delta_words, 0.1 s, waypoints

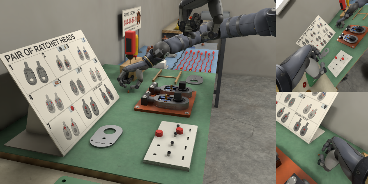R -44 409 1069, -22 92 -32, -97 -22 3, 4, tips 17 33 106, 18 61 108, 6 44 74, -10 40 66, -21 39 60. L 138 119 628, 1 100 0, 80 0 -60, 5, tips 18 -33 106, 18 -62 108, 7 -44 74, -10 -40 66, -22 -39 59. Base. Camera 422, 0 37 93, 100 0 0

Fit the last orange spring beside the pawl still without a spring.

R down 14 near 4 tipaway 0 close 1t500501500i500500500m500500500r500500500l500501500 L left 1 ccw 1 open 1t500501499i500500500m500501499r500500500l500500500 B500500500
